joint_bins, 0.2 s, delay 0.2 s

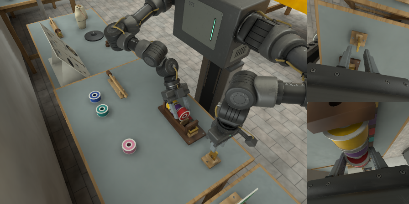R joints 74 -3 -89 107 -57 -27 99, 360 189 73, 3 63 -78, -100 5 0, 57. L joints 118 64 -123 130 -77 5 59, 381 405 116, -1 -1 -100, 100 -6 -1, 30. Torso joints 744. Camera 796 591 795, -38 -54 -75, -82 58 0

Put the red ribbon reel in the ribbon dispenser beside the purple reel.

127 128 128 127 129 128 127 119 128 128 128 128 128 128 128 71 128
